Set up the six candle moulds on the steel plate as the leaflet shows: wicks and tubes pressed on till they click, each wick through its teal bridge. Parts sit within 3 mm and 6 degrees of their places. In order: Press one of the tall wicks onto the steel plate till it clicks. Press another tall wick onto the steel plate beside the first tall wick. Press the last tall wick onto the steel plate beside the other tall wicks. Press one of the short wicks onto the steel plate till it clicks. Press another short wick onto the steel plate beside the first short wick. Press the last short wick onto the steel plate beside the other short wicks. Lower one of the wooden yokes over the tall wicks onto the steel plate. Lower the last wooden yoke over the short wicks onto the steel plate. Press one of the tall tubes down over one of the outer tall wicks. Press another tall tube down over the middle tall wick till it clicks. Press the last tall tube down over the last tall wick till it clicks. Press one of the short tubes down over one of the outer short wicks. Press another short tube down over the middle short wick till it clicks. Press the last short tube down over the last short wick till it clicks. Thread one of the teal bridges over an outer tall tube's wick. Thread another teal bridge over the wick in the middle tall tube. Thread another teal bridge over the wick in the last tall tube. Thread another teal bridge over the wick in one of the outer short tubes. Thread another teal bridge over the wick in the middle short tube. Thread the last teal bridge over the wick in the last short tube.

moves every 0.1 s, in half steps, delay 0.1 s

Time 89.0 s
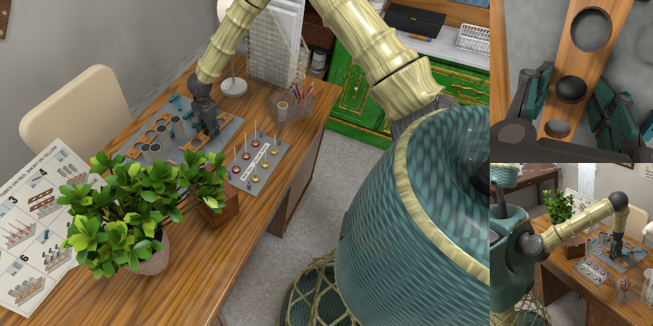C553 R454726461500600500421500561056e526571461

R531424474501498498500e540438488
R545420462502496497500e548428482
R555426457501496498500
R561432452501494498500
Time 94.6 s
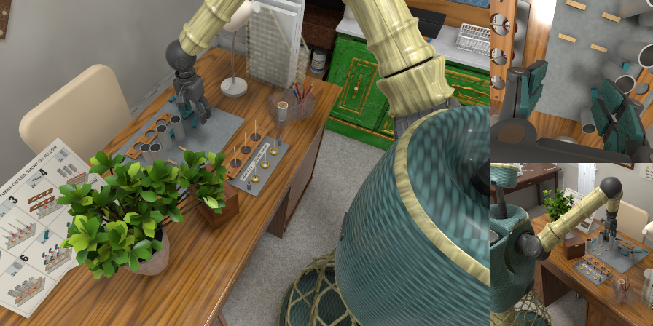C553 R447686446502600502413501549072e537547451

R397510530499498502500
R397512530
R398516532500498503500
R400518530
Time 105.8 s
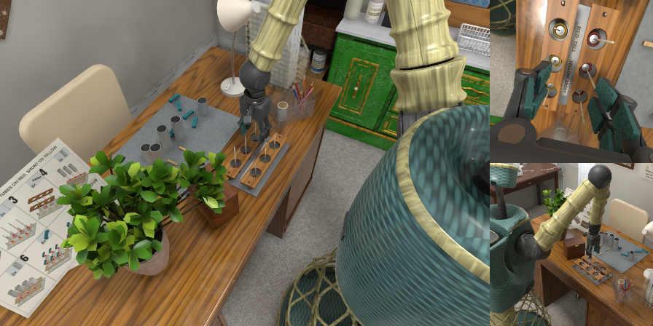C553 R498689427499600501419499558057e555527439

R403486538500524500500e471528520
R405494539500524500500e459530513
R404502541502526501500e450532509
R405506539502526501500e445534505
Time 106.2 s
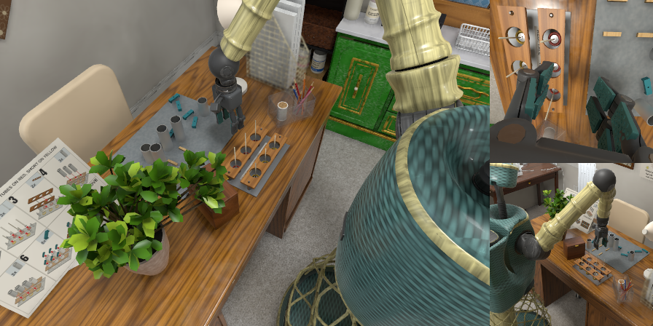C553 R477686436500600500431500572058e551533445

R406508538500524500500
R406512538500526503500
R405514539500526503500
R408516539502524501500
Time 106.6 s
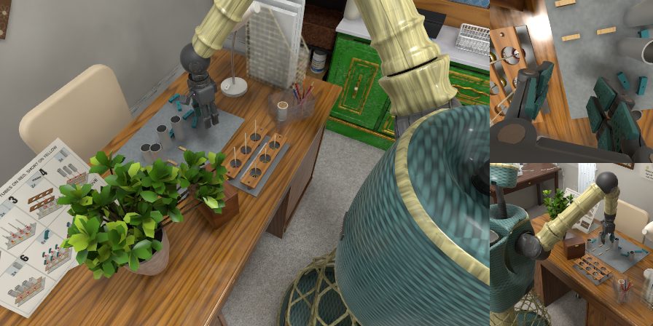C553 R456689444500600500446500584058e538541446

R406516538502522501500
R408518539502522501500e442552502
R416520535500520503500
R428522530500516503500
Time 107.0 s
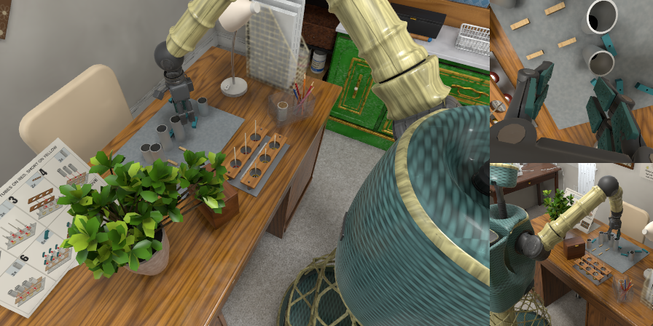C553 R438692452501600500460501591058e525551446

R450520521502510501500
R471514510
R489506504
hold
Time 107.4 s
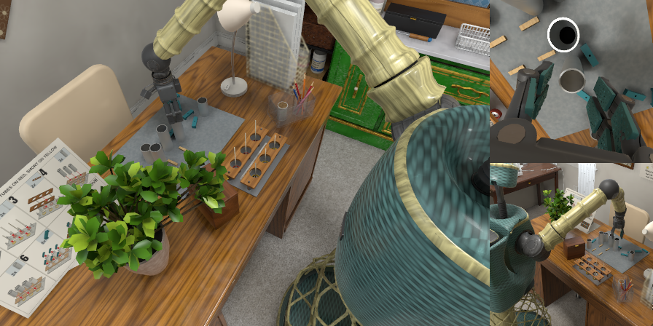C553 R427696457501600499467501595058e517560446

hold
R501500498
hold
hold
R500506500
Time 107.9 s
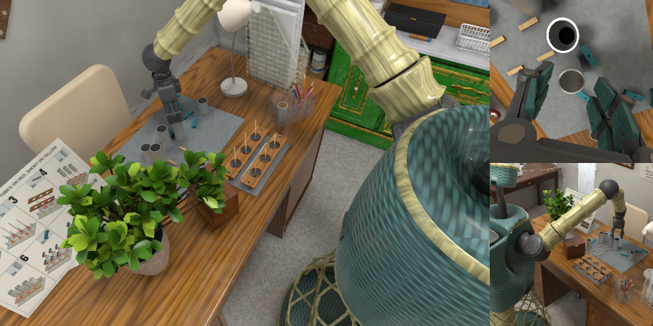C553 R427696457500600500467500594058e517560446

R500516500
R500530500
R500536500
R501530498
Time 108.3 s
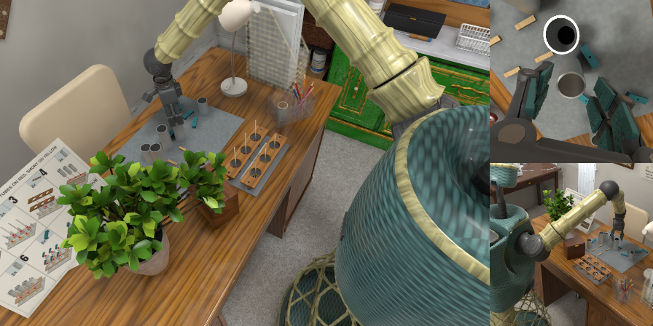C553 R426701457500600500467500594058e515562446

R501520498
R498508499
hold
hold
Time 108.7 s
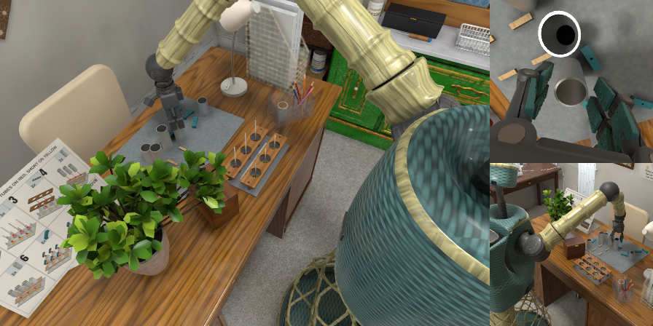C553 R427705457500600500467500594058e513565446

R501498498500502500460
R501500498500502500460
R500500500502500501460
R500500500500500500461
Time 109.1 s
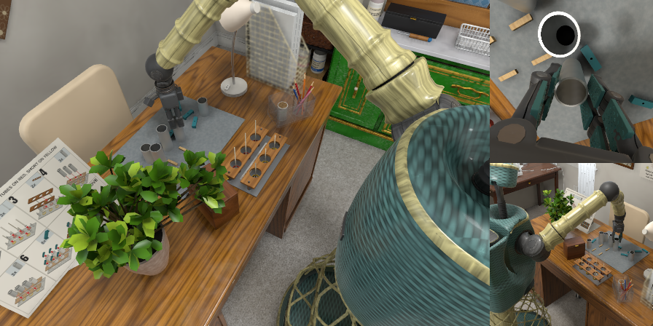C553 R427705457500600500468500595039e513564446

R500500500500500500500
hold
hold
hold
hold
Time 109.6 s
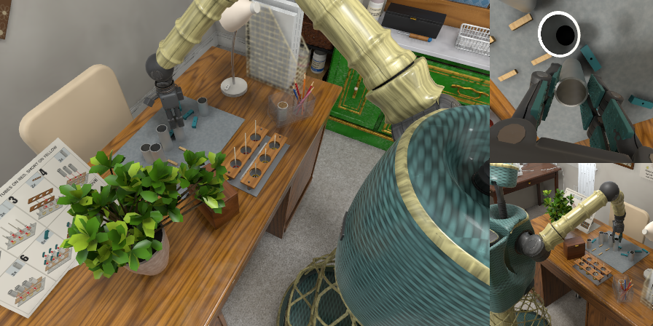C553 R427705457500600500468500595038e513564446

hold
hold
R500500497
hold
hold
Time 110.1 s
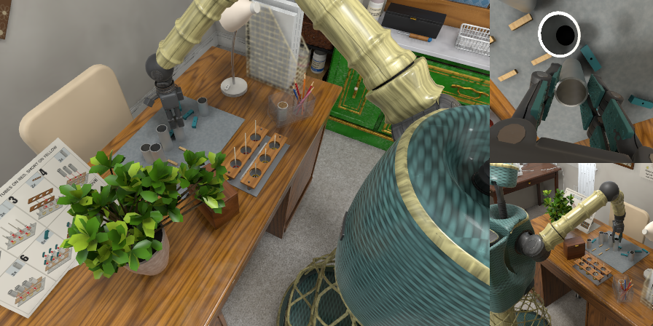C553 R427705457500600500468500595038e513564446

hold
R501486498
R507470498499502502500
R531450496500508500500
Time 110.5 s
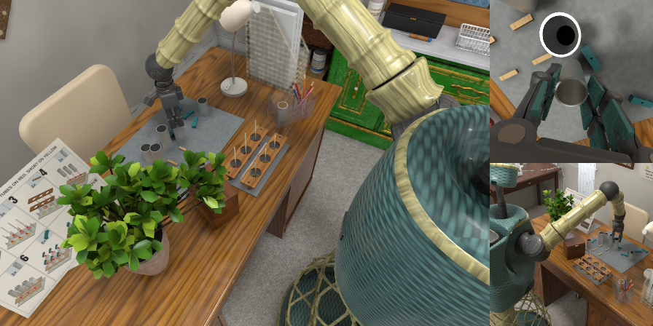C553 R427704457500600500468500595038e513564445

R557438492500516500500
R576436489500522500500
R587442487498528499500e567428490
R590448490500530497500e567430487
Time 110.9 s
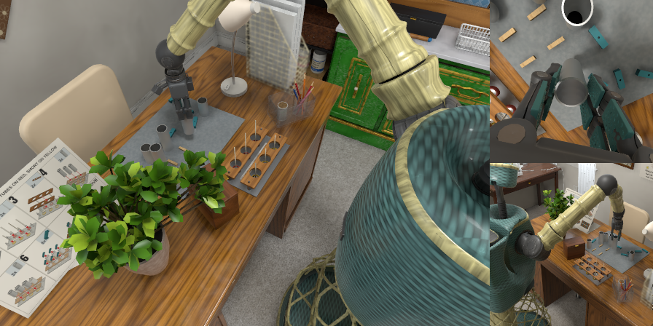C553 R437692455499600500478499598038e523551444

R593452489500532497500
R594454488500534497500
R594456488501536498500
R594456488500536500500
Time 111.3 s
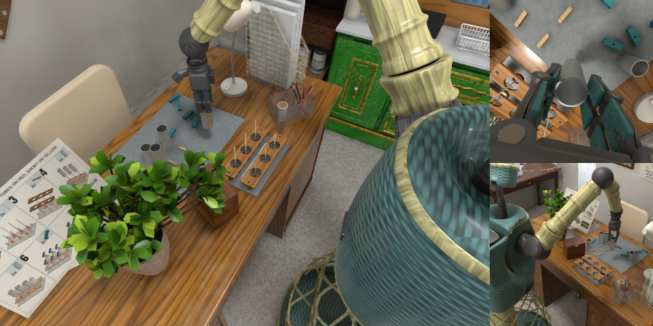C553 R460681453499600500505500600038e538536440

R594458488498534499500
R593460489500534497500
R596462489500536497500e565450460
R597466488501532498500e568454462
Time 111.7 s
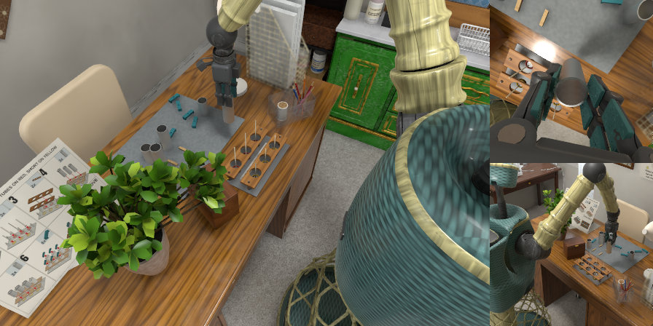C553 R478673451499600500528500596038e552522431

R596474489501530498500
R579490491500524497500
R555510492500516497500
R529542495500508497500
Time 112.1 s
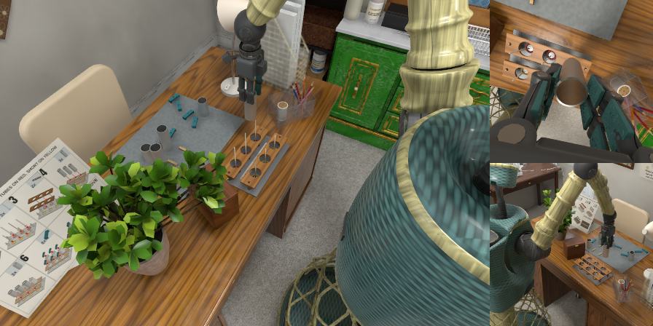C553 R499668448499600501549500587038e565514424

R511566499500504500500
R502578501
R500574500500500500500
R498554499
